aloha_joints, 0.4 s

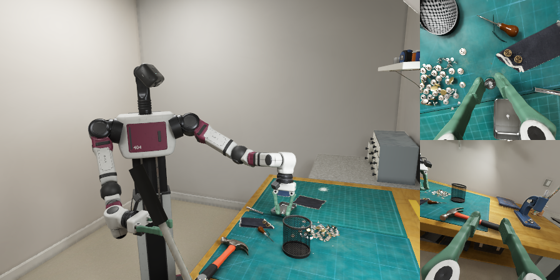R joints 28 -5 54 -83 43 -104, 588 25 124, 61 79 -1, 79 -61 0, 39. L joints 30 50 64 55 -93 -48, 480 512 58, 18 -13 -97, -61 -79 0, 21. Torso joints 824. Camera 1490 -12 600, -95 22 -21, 23 97 -4
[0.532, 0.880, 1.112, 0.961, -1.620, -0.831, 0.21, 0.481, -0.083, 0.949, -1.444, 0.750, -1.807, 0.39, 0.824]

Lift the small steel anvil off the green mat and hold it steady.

[0.561, 0.857, 1.104, 0.951, -1.652, -0.812, 0.00, 0.483, -0.082, 0.944, -1.439, 0.750, -1.812, 0.39, 0.824]
